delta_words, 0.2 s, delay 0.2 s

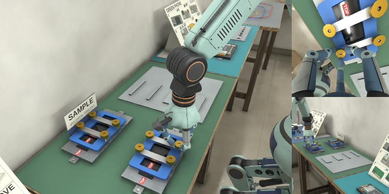R 88 499 499, 0 100 0, -17 0 99, 29, tips 0 -23 146, 20 10 146, -19 11 145. Base. Camera 554, -1 56 83, 100 2 0

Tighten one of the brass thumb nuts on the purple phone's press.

R up 12 ccw 50 open 4t500498501i501502501m498501501 B500500500
